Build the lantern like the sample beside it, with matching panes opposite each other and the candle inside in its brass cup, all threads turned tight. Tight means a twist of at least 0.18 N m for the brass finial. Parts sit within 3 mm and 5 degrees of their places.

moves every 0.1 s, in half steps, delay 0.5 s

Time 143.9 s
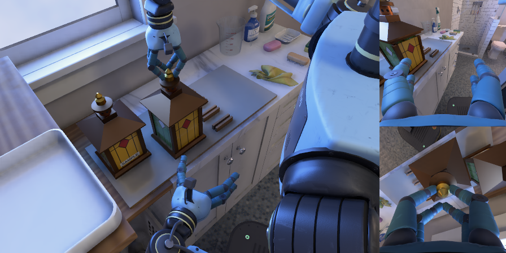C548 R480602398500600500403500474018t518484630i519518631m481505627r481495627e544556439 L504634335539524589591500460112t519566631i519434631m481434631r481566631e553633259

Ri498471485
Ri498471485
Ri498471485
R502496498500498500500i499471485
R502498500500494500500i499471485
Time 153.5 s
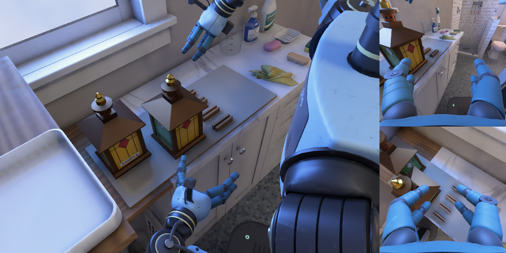C548 R498599421443582508521505598050t519467631i519533631m481533631r481467631e597566448 L504634335539524589591500460112t519566631i519434631m481434631r481566631e553633259

hold
hold
hold
hold
hold
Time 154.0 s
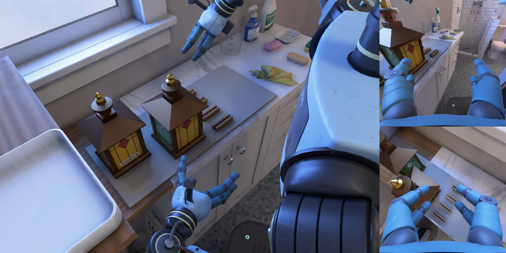C548 R498599421443582508521505598050t519467631i519533631m481533631r481467631e597566448 L504634335539524589591500460112t519566631i519434631m481434631r481566631e553633259

hold
hold
hold
hold
hold
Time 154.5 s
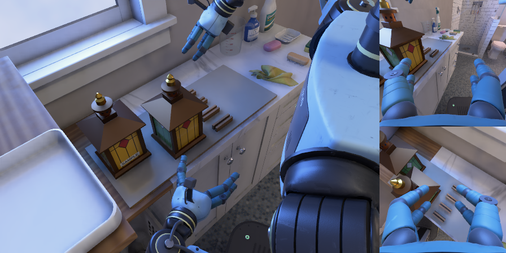C548 R498599421443582508521505598050t519467631i519533631m481533631r481467631e597566448 L504634335539524589591500460112t519566631i519434631m481434631r481566631e553633259

done
